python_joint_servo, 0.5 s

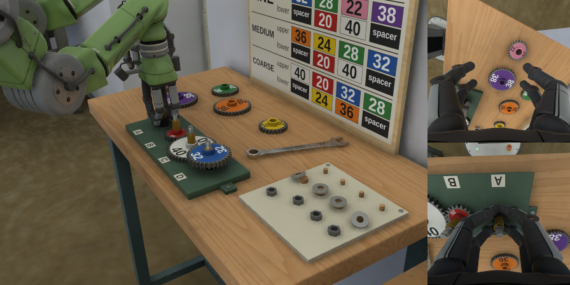R joints -35 2 21 84 129 136 74, 416 38 33, 0 0 -100, 0 100 0, 0, tips 19 -5 147, 18 6 147, -18 7 146, -18 -5 146. L joints 6 -11 52 73 118 151 -47, 476 242 107, 0 0 -100, 93 37 0, 84, tips 18 50 146, 18 -50 146, -18 -50 146, -18 50 146. Torso joints 802. Base. Camera 92 -864 466, 39 79 -47, 88 -47 -7
right.servo_j([-0.613, 0.038, 0.372, 1.459, 2.244, 2.381, 1.287])
right.gripper.move(0.000)
right.move_thumb(0.019, -0.005, 0.147)
right.move_index(0.018, 0.006, 0.147)
right.move_middle(-0.018, 0.007, 0.146)
right.move_ring(-0.018, -0.005, 0.146)
left.servo_j([0.111, -0.200, 0.908, 1.279, 2.053, 2.632, -0.827])
left.gripper.move(0.084)
left.move_thumb(0.018, 0.050, 0.146)
left.move_index(0.018, -0.050, 0.146)
left.move_middle(-0.018, -0.050, 0.146)
left.move_ring(-0.018, 0.050, 0.146)
torso.move(0.802)
base.move(0.000, 0.000, 0.000)

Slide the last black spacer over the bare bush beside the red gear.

right.servo_j([-0.612, 0.018, 0.444, 1.464, 2.162, 2.492, 1.200])
right.gripper.move(0.063)
right.move_thumb(0.019, -0.040, 0.147)
right.move_index(0.018, 0.041, 0.147)
right.move_middle(-0.018, 0.041, 0.147)
right.move_ring(-0.018, -0.042, 0.147)
left.gripper.move(0.085)
left.move_index(0.018, -0.051, 0.146)
left.move_middle(-0.018, -0.051, 0.146)
left.move_ring(-0.018, 0.051, 0.146)
